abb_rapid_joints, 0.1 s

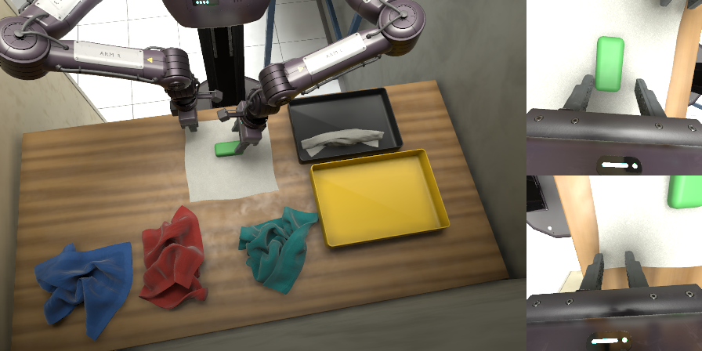R joints 99 36 -119 131 -67 -9 91, 311 -124 35, 0 0 -100, 100 0 0, 29. L joints 90 33 -106 114 -56 -3 78, 392 2 56, 0 -35 -94, -100 1 0, 57. Torso joints 702. Base. Camera 838 -23 1012, -32 8 -94, 15 99 3
T_ROB_R: MoveAbsJ [99.5,35.6,-119.4,130.6,-66.6,-9.4,91.2], vmax, fine, tool0;
T_ROB_R: g_MoveTo 28.8;
T_ROB_L: MoveAbsJ [89.9,32.6,-105.5,113.6,-55.7,-2.6,78.3], vmax, fine, tool0;
T_ROB_L: g_MoveTo 57.5;
Set_torso [701.6];
Set_base [0.0,0.0,0.0];

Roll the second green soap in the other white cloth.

T_ROB_L: MoveAbsJ [91.3,32.8,-106.1,117.8,-60.2,-4.4,82.5], vmax, fine, tool0;
T_ROB_L: g_MoveTo 53.1;
